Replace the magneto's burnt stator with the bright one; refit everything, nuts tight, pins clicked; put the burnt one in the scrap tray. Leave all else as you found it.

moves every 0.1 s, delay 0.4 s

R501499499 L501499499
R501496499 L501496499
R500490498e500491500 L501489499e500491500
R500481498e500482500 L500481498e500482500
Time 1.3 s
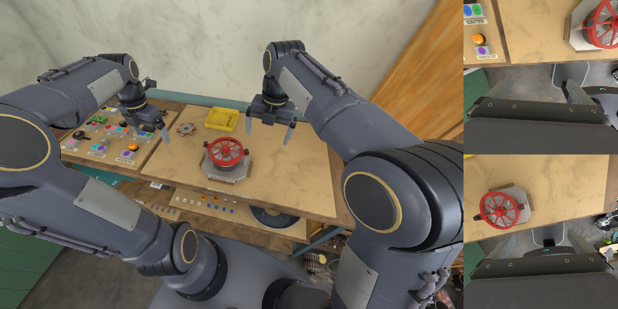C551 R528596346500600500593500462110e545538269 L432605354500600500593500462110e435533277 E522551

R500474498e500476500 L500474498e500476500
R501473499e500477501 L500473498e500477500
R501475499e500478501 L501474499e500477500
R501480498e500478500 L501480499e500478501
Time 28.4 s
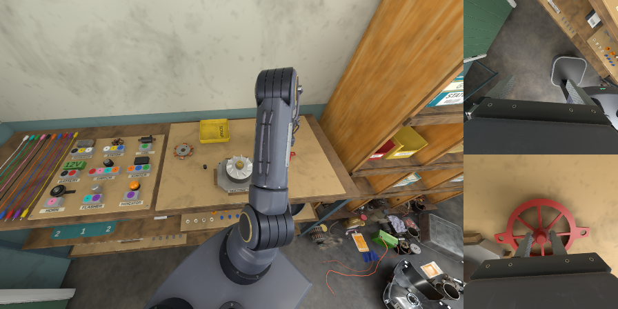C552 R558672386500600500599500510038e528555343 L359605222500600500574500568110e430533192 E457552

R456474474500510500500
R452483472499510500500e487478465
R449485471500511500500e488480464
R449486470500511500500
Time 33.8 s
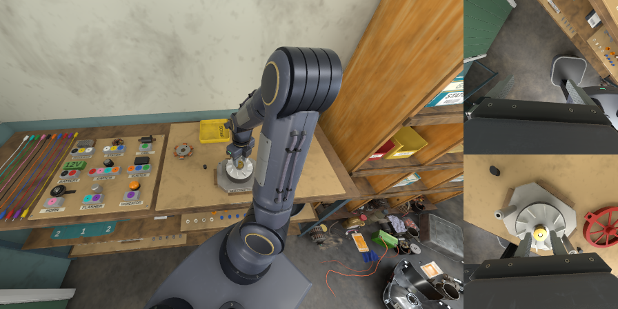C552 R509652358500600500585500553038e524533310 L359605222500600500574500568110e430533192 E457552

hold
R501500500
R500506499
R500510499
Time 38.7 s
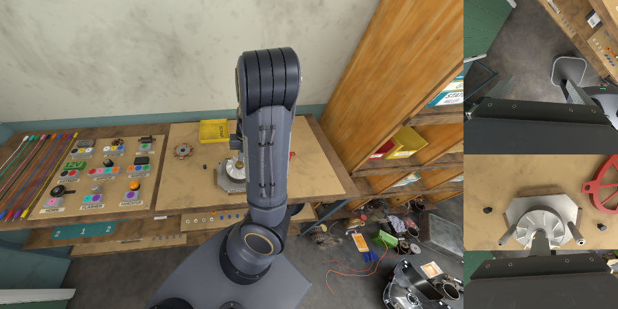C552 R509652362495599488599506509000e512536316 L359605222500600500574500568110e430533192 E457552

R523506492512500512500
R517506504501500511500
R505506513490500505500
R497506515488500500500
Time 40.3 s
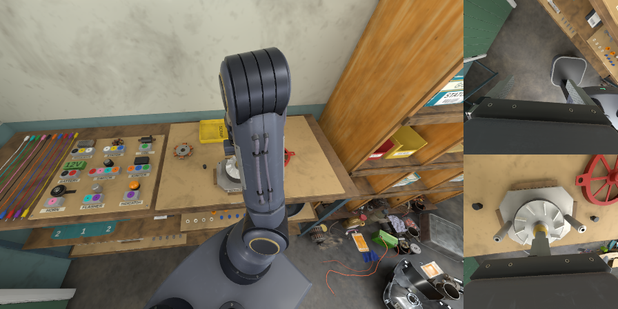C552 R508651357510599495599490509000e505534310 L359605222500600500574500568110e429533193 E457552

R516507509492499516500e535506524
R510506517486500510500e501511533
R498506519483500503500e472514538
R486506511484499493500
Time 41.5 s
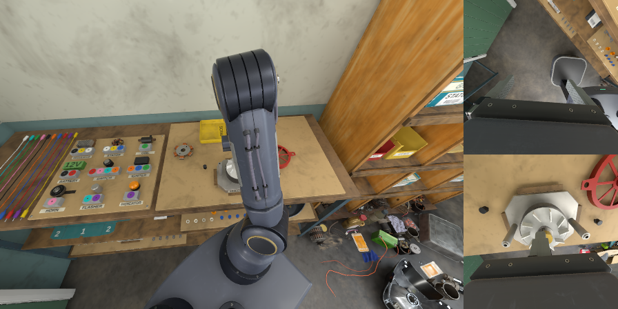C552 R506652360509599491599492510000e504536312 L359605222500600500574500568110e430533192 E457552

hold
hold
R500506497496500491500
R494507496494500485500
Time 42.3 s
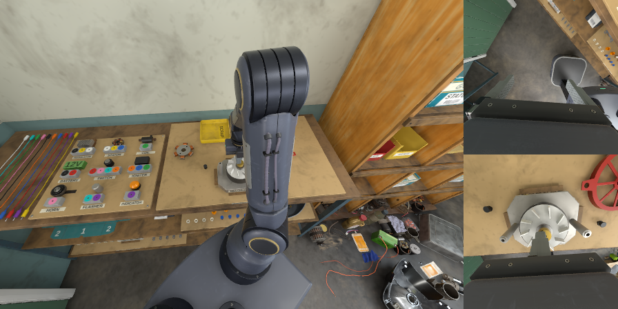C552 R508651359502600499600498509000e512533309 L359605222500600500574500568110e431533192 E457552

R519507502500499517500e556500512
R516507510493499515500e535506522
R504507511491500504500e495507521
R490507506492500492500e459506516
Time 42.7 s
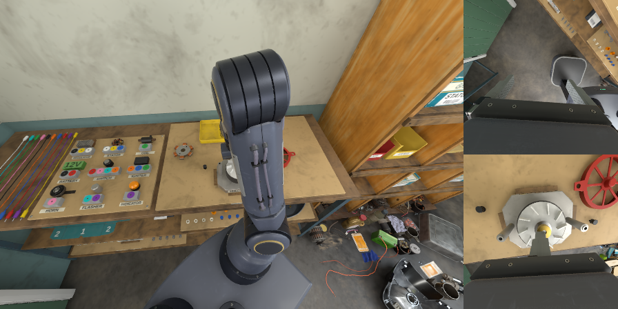C552 R508651356508599510599491509000e510532303 L359605222500600500574500568110e431533192 E457552

R486506503496500489500e457505510
hold
R492506501500500500500
hold
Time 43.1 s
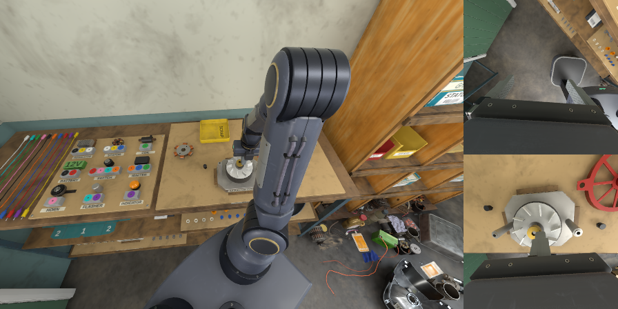C552 R513651358490599504599509510000e524532307 L359605222500600500574500568110e430533193 E457552

hold
R494501501
R494496501500503502538
R498495500500520501500
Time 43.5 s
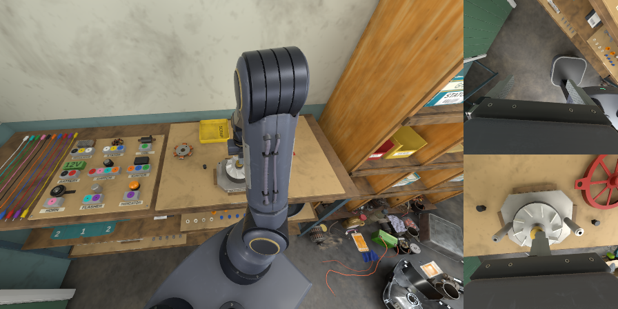C552 R510651358501600500600499509000e513533309 L359605222500600500574500568110e430533193 E457552

R501497499500538501500
R501499498500548500500
R501500499500547500500
R500500499500530500500
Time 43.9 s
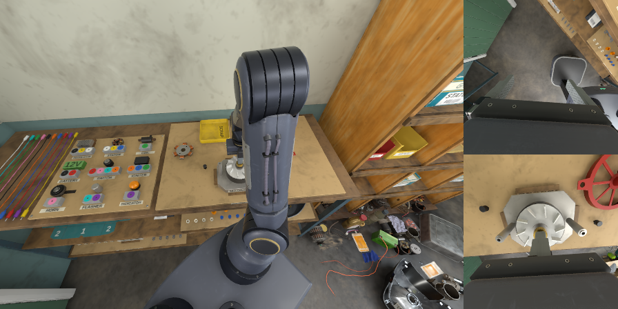C552 R509650358500600500600500505000e514532307 L359605222500600500574500568110e430533192 E457552

R501501500
R501505499
R501510499
R501510499500500500500
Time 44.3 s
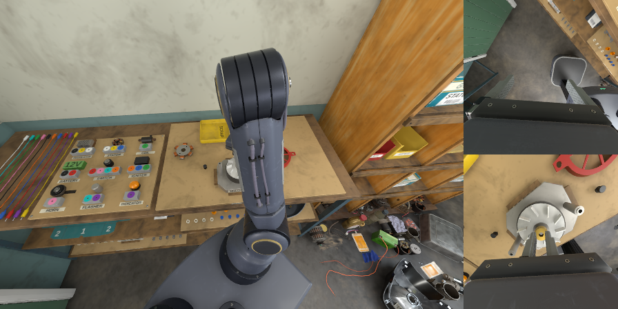C552 R509650358500600500587500451025e506533306 L359605222500600500574500568110e430533192 E457552

R501507500
R501503500
hold
hold
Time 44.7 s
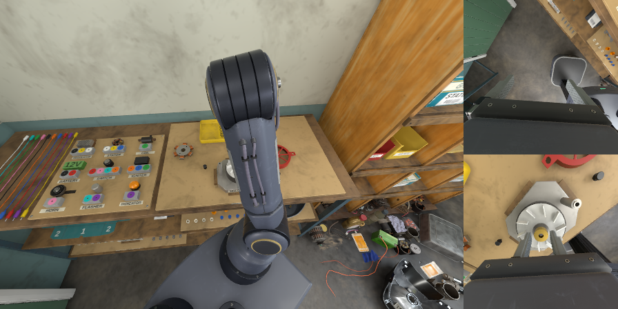C552 R509652358500600500581500442038e504534307 L359605222500600500574500568110e430533192 E457552

R501500499500500500462
hold
hold
hold
hold
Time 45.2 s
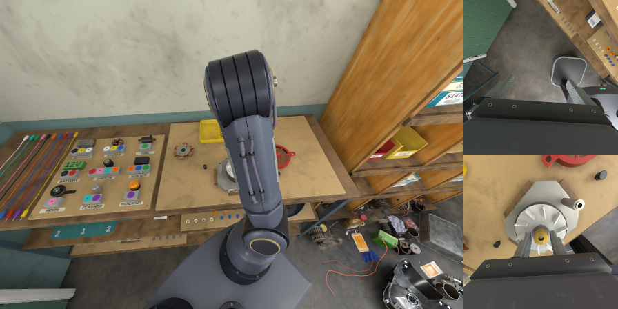C552 R509654358500600500581500442038e503535309 L359605222500600500574500568110e430533192 E457552

hold
R500499500500497501500
R500499500500480501500
R500498500501462500500e518497501
R500498500501451501500
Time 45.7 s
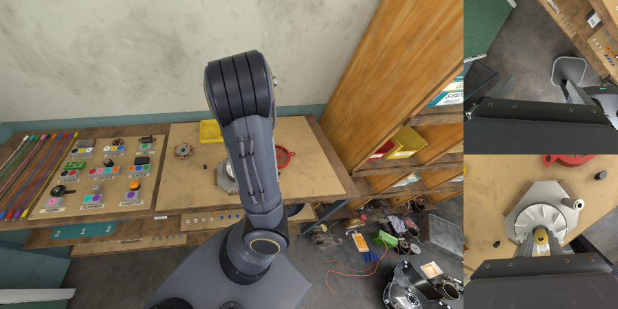C552 R509654358500600499581499442029e503535309 L359605222500600500574500568110e430533192 E457552

R501497500500449501500
R501497500500450501500
R501496500500450501500
R501496500501449501500
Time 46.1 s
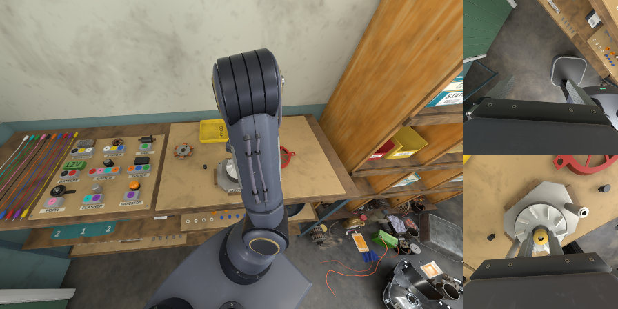C552 R509654358501600500596499474029e509534310 L359605222500600500574500568110e430533192 E457552

R501495500501449501500
R501495500500449500500
R501495500500450500500
R501495500500450500500
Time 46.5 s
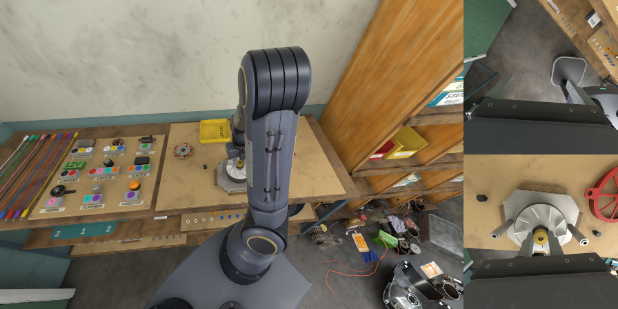C552 R509654358500600499594500535029e517533311 L359605222500600500574500568110e430533192 E457552

R501495500500449500500
R501495500500449500500e509500499
R501495501500453500500e507500498
R501495501500470500500e505500498
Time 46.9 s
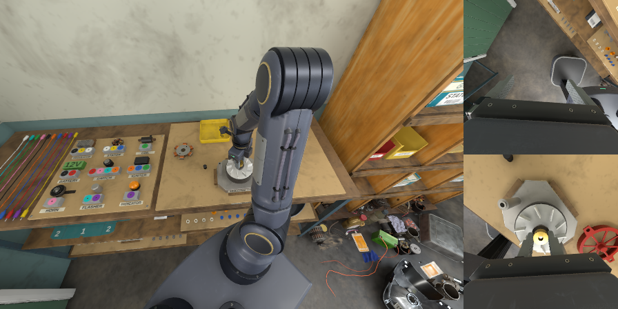C552 R509654358500600500548500588029e524534312 L359605222500600500574500568110e430533192 E457552

Re502500499
R501500500501498500500
hold
hold
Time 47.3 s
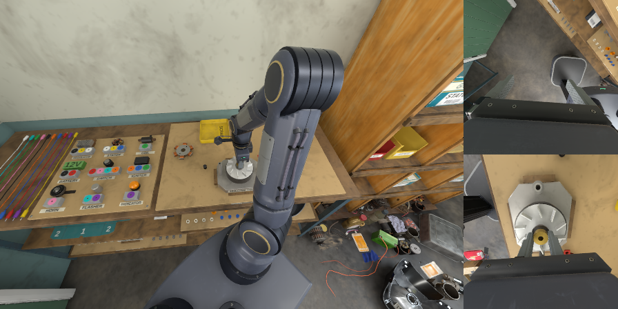C552 R509653358500600499479501598029e528534312 L359605222500600500574500568110e430533192 E457552

R500487501500512500500
R498476505500525500500
R488480516500537500500
R477496530500544500500
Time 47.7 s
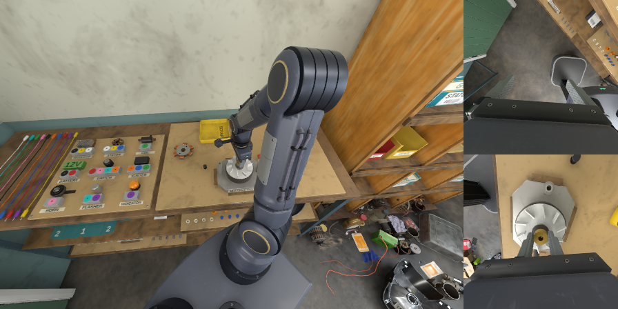C552 R509653358500600500468500595029e528534312 L359605222500600500574500568110e430533192 E457552

R469513539500549500500
R468524540500549500500
R470530539500549501500e440527535
R472532537501548501500
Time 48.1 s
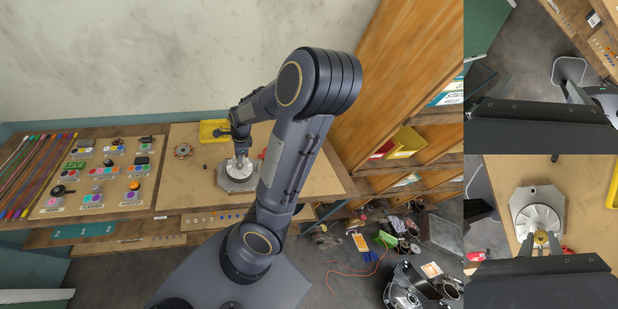C552 R507646361500600500497500600029e529533310 L359605222500600500574500568110e430533192 E457552

R477537531501548500500
R481543524501548500500
R489544515500542501500
R496538506500532501500
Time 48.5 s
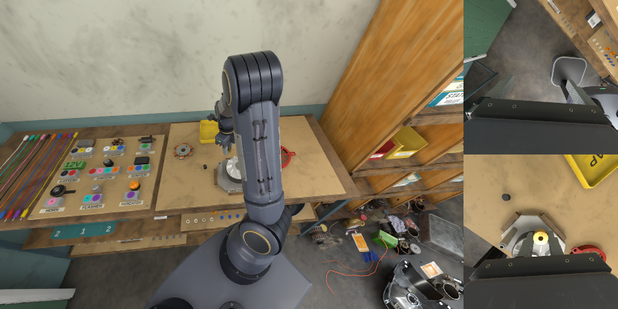C552 R493656379500600499568500573029e501544326 L359605222500600500574500568110e431533192 E457552

R501529501501519500500
R501518500
R501509499
hold
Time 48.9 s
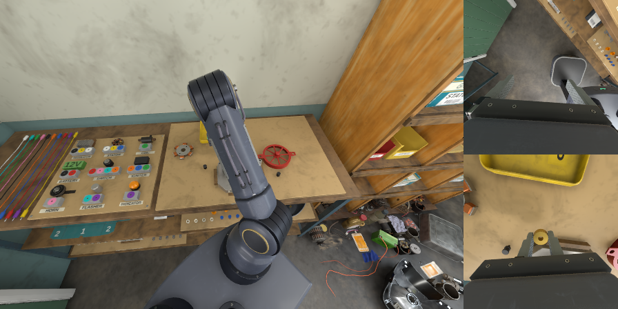C552 R486671387500600499597500526029e489555334 L359605222500600500574500568110e431533192 E457552

hold
R501503499500500500515
hold
hold
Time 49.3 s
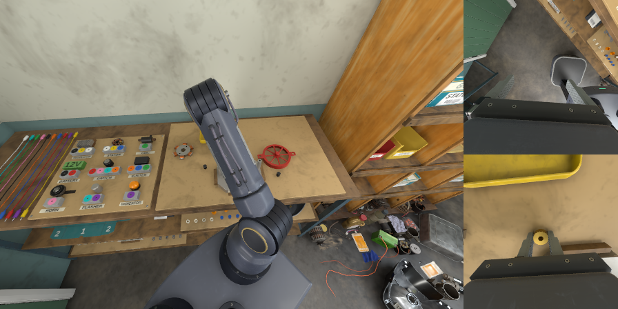C552 R486679388500600500600500509029e486561338 L359605222500600500574500568110e431533192 E457552

hold
hold
hold
R499499499
R499487499
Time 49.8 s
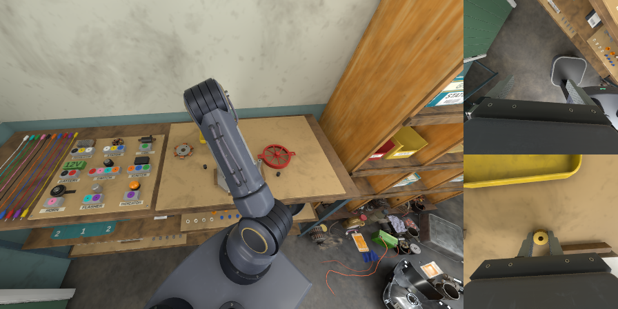C552 R486680388500600500600500509036e486561338 L359605222500600500574500568110e430533192 E457552

R501472499
R504455497
R507448492500500500503e512470473
R515452480e517467469
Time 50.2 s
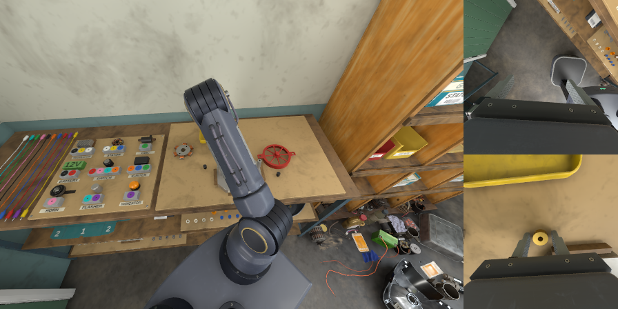C552 R486680388500600500600500509044e486561338 L359605222500600500574500568110e430533192 E457552

R524461469e523466467
R531473460e529469468
R534481457e532473468
R534486456e534477469
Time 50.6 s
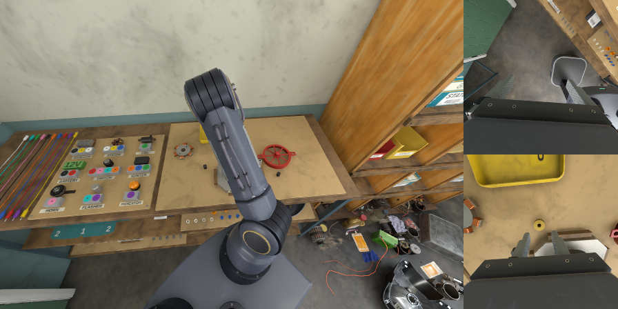C552 R489659384500600500600500509044e491548326 L359605222500600500574500568110e431533192 E457552

R531490460e533481471
R525498467e526488480
R518505477e514495491
R510505488e505498498
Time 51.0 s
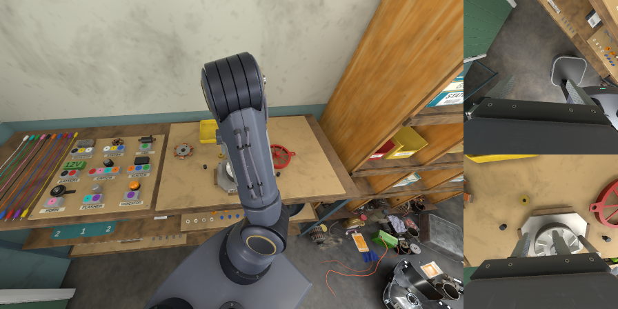C552 R500651370500600501600500509047e501538316 L359605222500600500574500568110e430533192 E457552

Re501500500
hold
hold
hold
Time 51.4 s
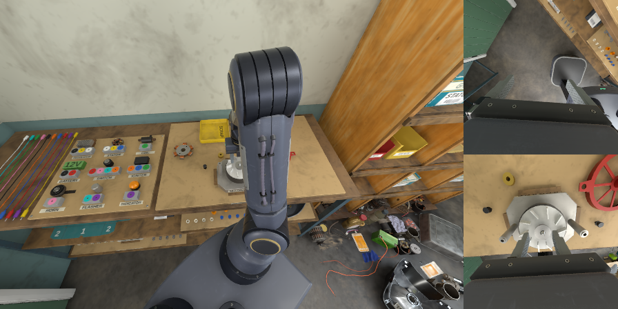C552 R509651358500600500600500509047e512533307 L359605222500600500574500568110e430533192 E457552

hold
R501500500
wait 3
R502508499
R502515499
R501517499
R500512500
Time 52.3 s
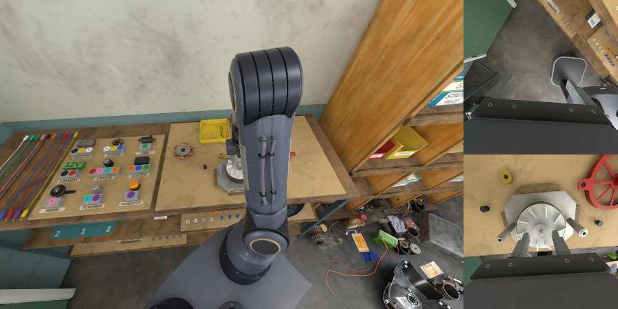C552 R509651358500600500600500509047e512533307 L359605222500600500574500568110e430533192 E457552

R501507499
hold
hold
R501499500500500501460
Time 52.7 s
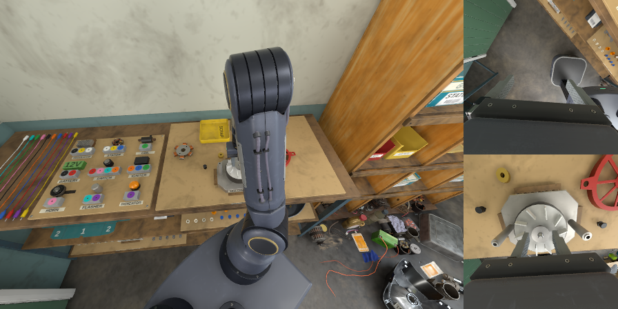C552 R509657358500600500600500509047e509535312 L359605222500600500574500568110e430533192 E457552

R501499500500500501460
R501499500500500500460
hold
R500500499500500500490
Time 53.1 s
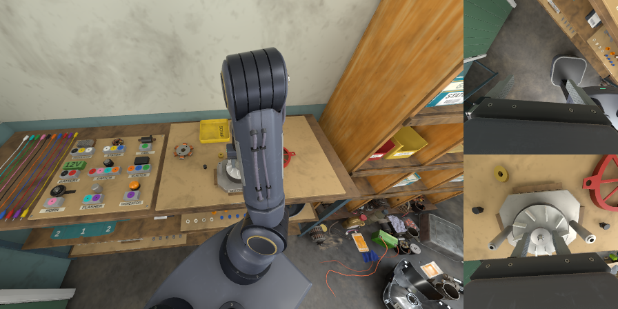C552 R509658358500600500600500509047e509535313 L359605222500600500574500568110e430533192 E457552

R501500499500500500490
R501498499500500500490
R501487499
R500473501
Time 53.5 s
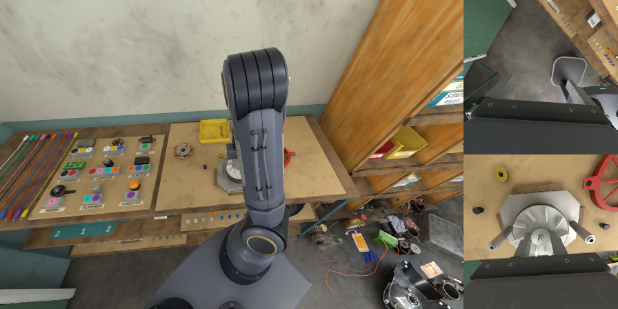C552 R509658358500600500600500509039e509535313 L359605222500600500574500568110e430533192 E457552

R500461507
R500461516e509494484
R498482530e485505508
R496508541e468516534
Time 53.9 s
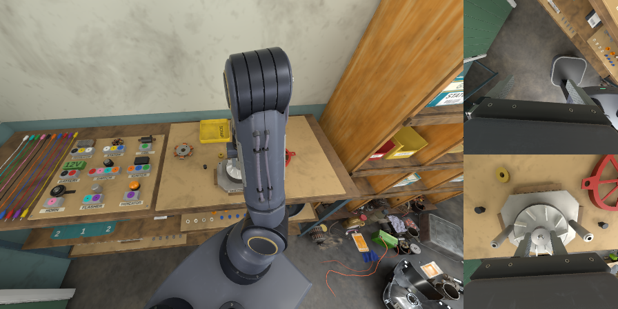C552 R509655358500600500600500509039e510534311 L359605222500600500574500568110e430533192 E457552

R496526547e466525548
R496531547e474529549
R497534544e479533547
R497536541e483535544
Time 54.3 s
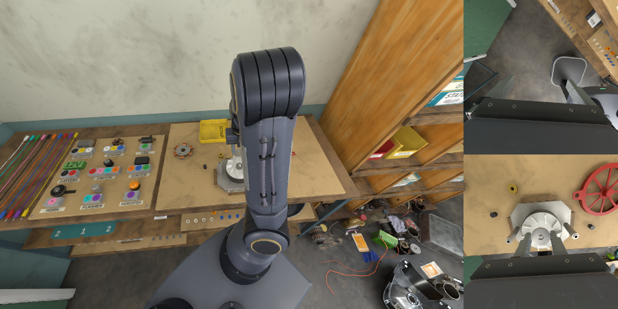C552 R508644367500600500600500509039e512532307 L359605222500600500574500568110e430533192 E457552

R497540534e487536539
R498544526e491535535
R499541514e494529527
R500536506e496524521
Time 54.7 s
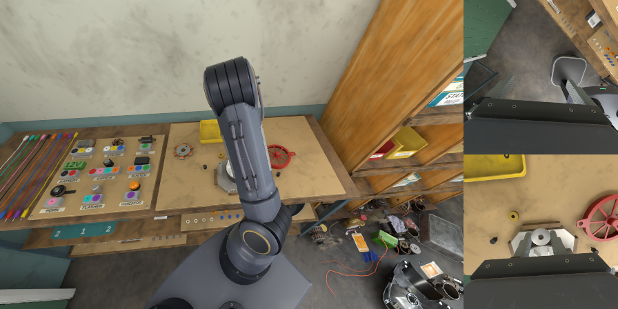C552 R507659387500600499600500509039e499548330 L359605222500600500574500568110e430533192 E457552

R500526502e497517513
R501518500e498512509
R501508499
hold
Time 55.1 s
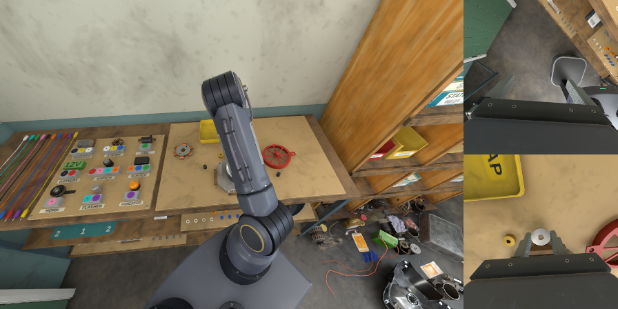C552 R506674395500600499600500509039e496558340 L359605222500600500574500568110e431533192 E457552

hold
hold
R501503499500500500515
hold
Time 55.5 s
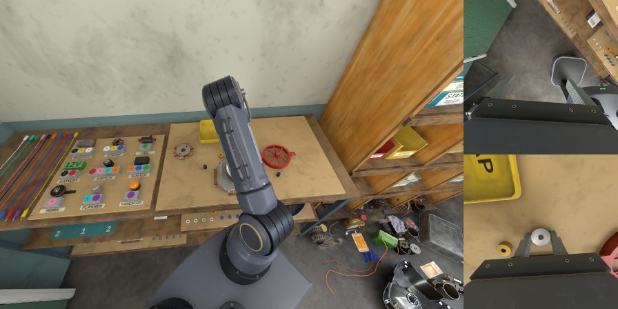C552 R506680395500600500600500509039e495563345 L359605222500600500574500568110e431533192 E457552

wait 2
R504503499
hold
R505500499
R505489499
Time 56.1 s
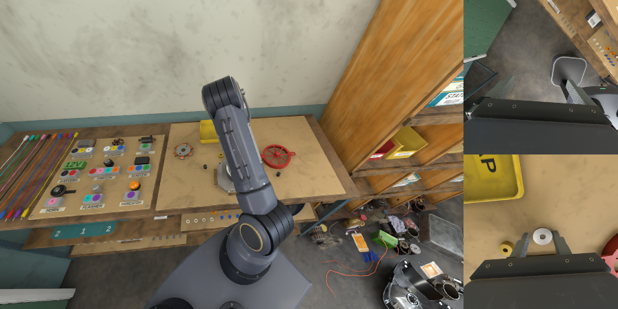C552 R505680395500600500600500509053e495563344 L359605222500600500574500568110e431533192 E457552

R504474499
R501457498
R501449493500500500489
R502449480
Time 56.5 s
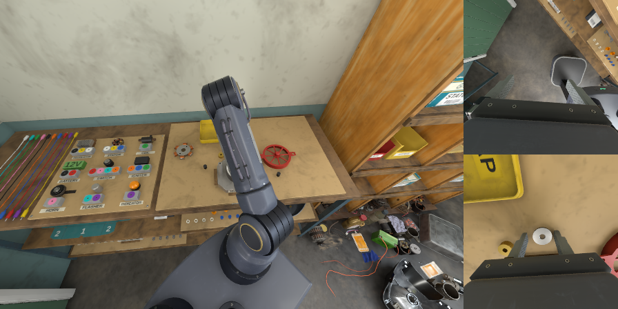C552 R506680395500600500600500509054e495563344 L359605222500600500574500568110e431533192 E457552

R504458465
R505473452e512468460
R505486447e513473461
R505492446e516477463
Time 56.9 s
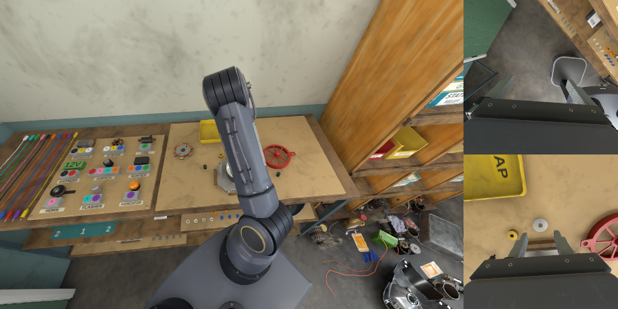C552 R506663393500600500600500509054e498554337 L359605222500600500574500568110e431533192 E457552

R506493449e519480465
R505494457e517484471
R504496467e514489477
R502498482
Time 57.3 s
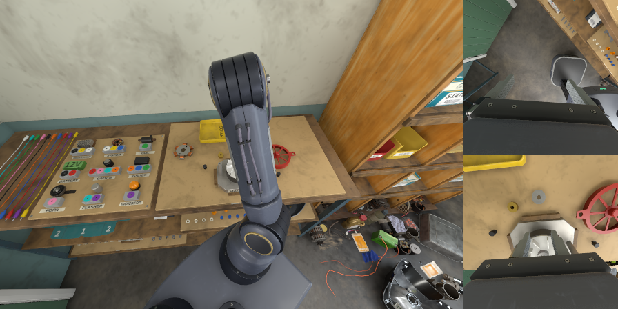C552 R508652374500600501600500509043e503540320 L359605222500600500574500568110e430533192 E457552

R501499493
hold
hold
R501511500
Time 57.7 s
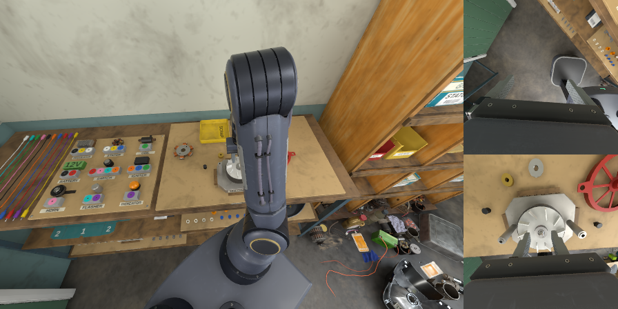C552 R509651359500600500600500509043e510533308 L359605222500600500574500568110e430533192 E457552

R501522500
R502524500
R501518500
R501509499
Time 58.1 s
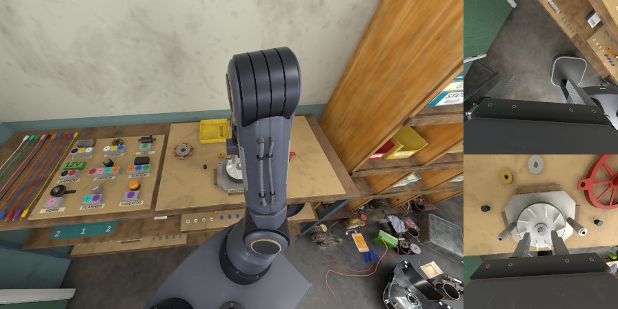C552 R509651358500600500600500509043e511532307 L359605222500600500574500568110e430533192 E457552

hold
R501500499
R501500499500500500460
R501500499500500500460
